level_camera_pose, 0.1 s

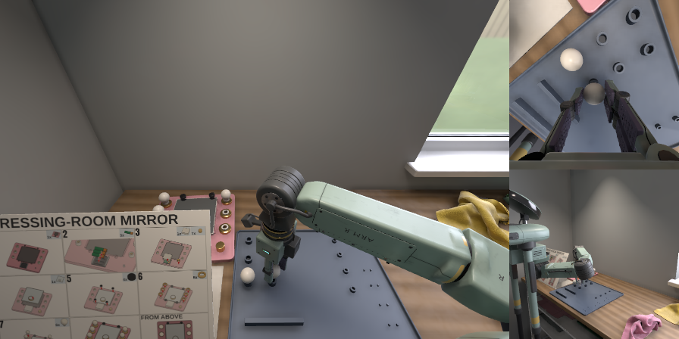R 46 478 274, 0 100 0, 56 0 83, 34. Base. Camera 548, 0 56 83, 100 0 0
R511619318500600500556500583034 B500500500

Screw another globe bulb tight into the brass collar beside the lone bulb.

R510612322500600500526500597029
